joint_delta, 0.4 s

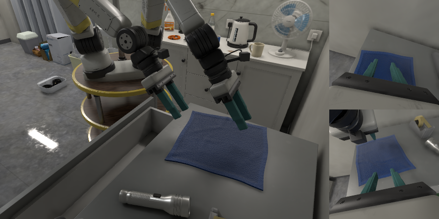R joints 4 36 36 102 -41 17 6, 681 145 261, 45 47 -76, 75 -67 3, 44. L joints -18 40 -32 84 -24 33 61, 775 315 264, 42 43 -80, 75 -66 3, 44. Camera 1225 -28 654, -81 18 -56, 22 98 0

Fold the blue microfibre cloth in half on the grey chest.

R551576577442511530409500 L504585492379519577536503
